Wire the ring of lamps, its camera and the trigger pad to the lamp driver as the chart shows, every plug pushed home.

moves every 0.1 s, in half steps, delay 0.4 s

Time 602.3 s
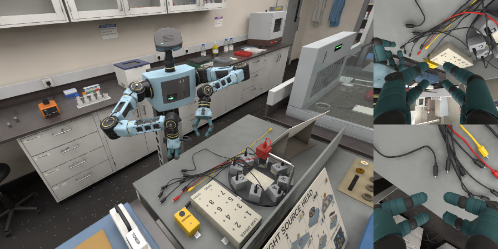C531 R477668440500600500488500401022t518481609i519519609m481519609r481481609e402619450 L514633447490577438599500484024t519520631i519480631m481480631r481520631e578582531

hold
hold
hold
hold
hold
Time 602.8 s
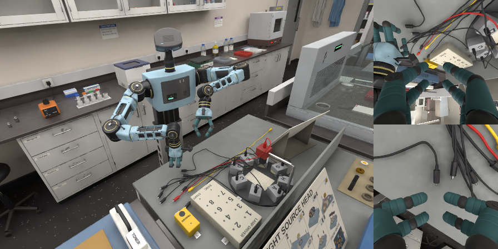C531 R478677441500600500488500401022t518481609i519519609m481519609r481481609e402623451 L514633447490577438599500484024t519520631i519480631m481480631r481520631e578583531

R501498504
hold
L501500504
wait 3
R510520503
R518540502
R520550504
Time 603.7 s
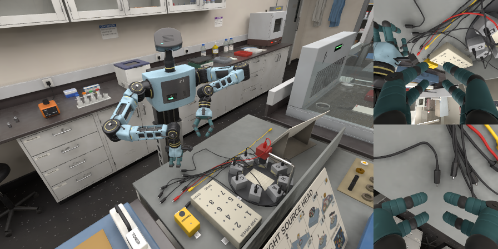C531 R478677441500600500488500401022t518481609i519519609m481519609r481481609e402623451 L515633447490577438599500484024t519520631i519480631m481480631r481520631e578583531

R516544503
R510534505498502501500
R506528506
R503522508
R501516508
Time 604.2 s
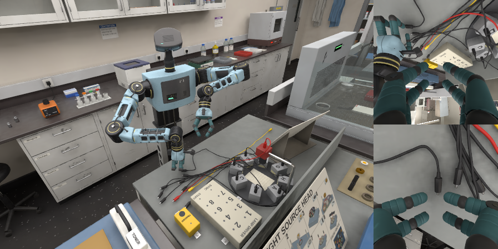C531 R481684441500600500488500401022t518481609i519519609m481519609r481481609e405625451 L515633447490577438599500484024t519520631i519480631m481480631r481520631e578583531

R501510510
R502508512
R501508510
R500510506
hold
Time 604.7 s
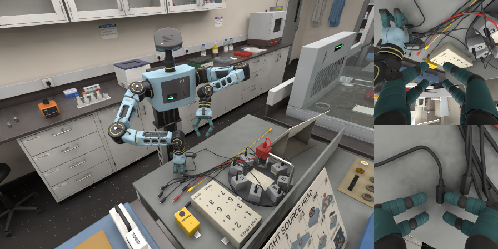C531 R482690442499600500487500401022t518481609i519519609m481519609r481481609e407628452 L515633447490577438599500484024t519520631i519480631m481480631r481520631e578583531

hold
hold
Rt500500501
Rt500504501i500495501m500495501r500504501
Rm500495500
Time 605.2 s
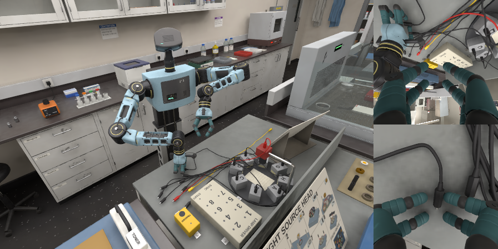C531 R482691443500600499487499401022t518481609i519519609m481519609r481481609e407629453 L515633447490577438599500484024t519520631i519480631m481480631r481520631e578583531

Rt500505500i500495500m500495500r500505500
Rt500505500i500495500m500495500r500505500
Rt500505500i500495500m500495500r500505500
Rt500499500i500501500m500495500r500505500
Rt500498500i500501500m500495500r500505500
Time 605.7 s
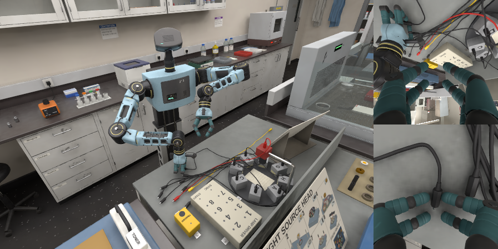C531 R482691443500600500488500401014t518485609i519515609m481515609r481485609e407629453 L515633447490577438599500484024t519520631i519480631m481480631r481520631e578583531

Rm500495500r500505500
Rm500495500r500505500
Rt500501500i500498499m500499499r500501499 L499498503
Rt500505497i500493496m500495495r500505495
Rt500508495i500488492m500491491r500509491
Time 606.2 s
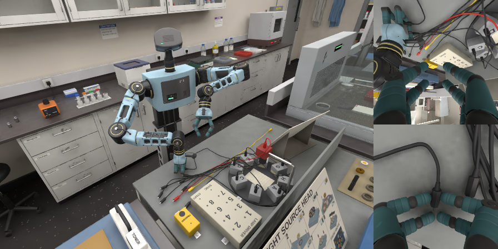C531 R482692443500600499487499401011t518486608i519514609m481508609r481492609e407629453 L515633447490577438599500484024t519520631i519480631m481480631r481520631e578583531

Rm500490491r500510491
Rt500507496i500489493m500491493r500509493
hold
hold
R499490503 L486528490
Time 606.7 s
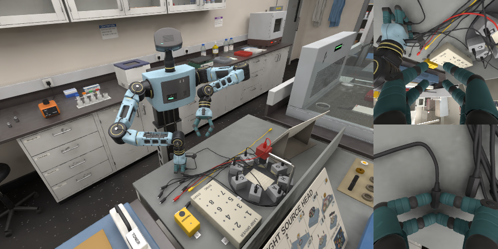C531 R482692443500600500488500401008t518488607i519512607m481505607r481495607e407629453 L514633447490577438599500484024t519520631i519480631m481480631r481520631e578583531

R499480503 L472552480
R500472500499500496500e496484493 L473548482
R502470499499500492500 L485524492
R504466501499500485500 L496506501
R507462502497500478500 L499500504500500500500
R510462499496500470500
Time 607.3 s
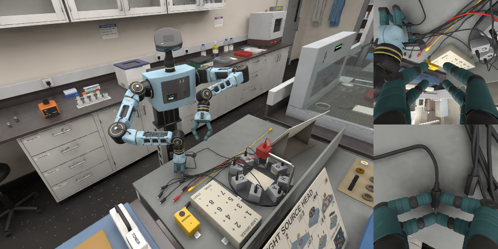C531 R482690443500600499488499401008t518488608i519512608m481505607r481495607e407629452 L512639445490578438599500483024t519520631i519480631m481480631r481520631e576585528

R511464496494500464500
R513464494493500460500
R515466495494502458500
R517468494494502458500
R517470494494500458500
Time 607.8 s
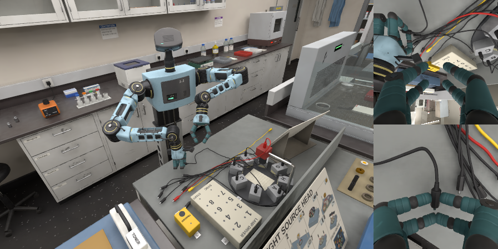C531 R484682443516599497487499401008t518488608i519512608m481505607r481495607e401625453 L511641444490578438599500484024t519520631i519480631m481480631r481520631e575586526

R517470494492500458500
R517472494494500458500
R519470494493500456500
R519470494493502456500
R521472493492502456500
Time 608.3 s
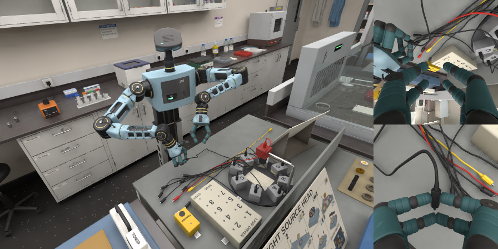C531 R488675441546588493486499401008t518488608i519512608m481505607r481495607e389622457 L511641444490578438599500484024t519520631i519480631m481480631r481520631e575586526

R523474492492500458500
R527478491492500458500
R528482488494500458500
R532486487494500458500
R533488487494502458500e513514496
